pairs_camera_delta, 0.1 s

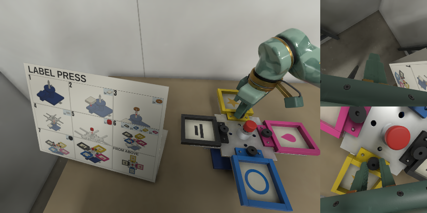R 263 18 471, 0 65 76, -79 46 -39, 23. L -503 73 342, -28 35 89, 75 -51 43, 0. Base. Head 4 49. Camera 494, 0 -65 -76

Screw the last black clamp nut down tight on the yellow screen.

R: position x=+0 y=+0 z=-1 rotation rx=-0.1 ry=-8.8 rz=-10.9 grip=+15 | L: position x=+0 y=+0 z=+0 grip=+1
